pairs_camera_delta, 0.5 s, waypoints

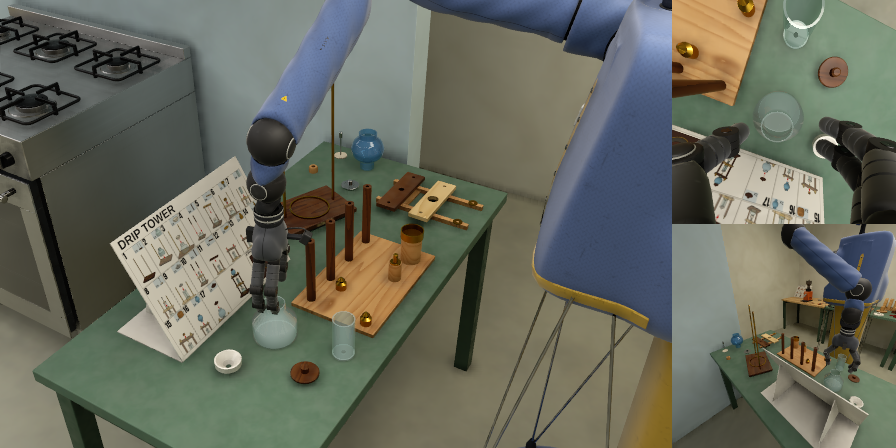R -131 139 1541, 1 83 56, -20 55 -81, 84, tips 0 -54 177, 15 52 178, -15 52 178. Base. Camera 1136, 0 -82 -57

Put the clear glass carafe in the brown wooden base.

position x=-7 y=+5 z=+23 rotation rx=+0.3 ry=-0.3 rz=+0.4 grip=-1 thumb thumb_x=+0 thumb_y=+0 thumb_z=+0 index index_x=+0 index_y=+0 index_z=+0 middle middle_x=+0 middle_y=+0 middle_z=+0
